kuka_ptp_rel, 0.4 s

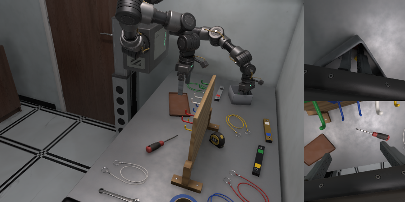R joints -19 135 23 120 -64 34 144, 410 -424 292, 0 0 -100, 0 -100 0, 110. L joints 92 -6 -131 41 -50 26 -59, 708 71 21, 17 -9 -98, -48 -88 0, 13. Torso joints 694. Base. Camera 638 -1408 814, -31 80 -52, 93 38 2

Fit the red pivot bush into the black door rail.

R: PTP_REL {A1 -0.16, A2 -0.12, A3 -0.06, A4 0.07, A5 0.10, A6 -0.23, A7 0.03}
L: PTP_REL {A1 -1.50, A2 0.11, A3 3.40, A4 -2.32, A5 -2.46, A6 -1.85, A7 -3.52}
SET_torso({t1 1.5})
